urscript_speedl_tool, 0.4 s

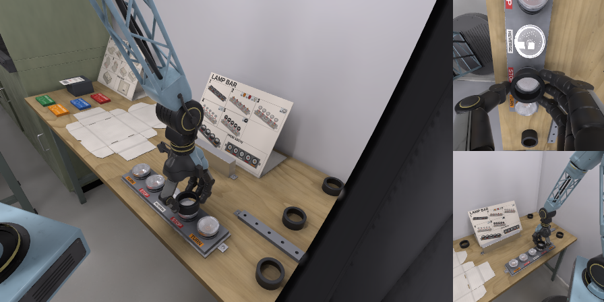R -91 546 529, 1 100 2, 68 -2 73, 64, tips 0 -45 175, 30 28 178, 0 42 177, -30 29 178. Camera 1487, 2 58 82, 100 -4 0

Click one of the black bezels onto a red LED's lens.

speedl(in_tool([0.000, 0.000, 0.011, 0.00, 0.00, 0.00]), a=5)
rq_move(173)
set_thumb([0.000, 0.000, 0.000])
set_index([0.000, 0.000, 0.000])
set_middle([0.000, 0.000, 0.000])
set_ring([0.000, 0.000, 0.000])
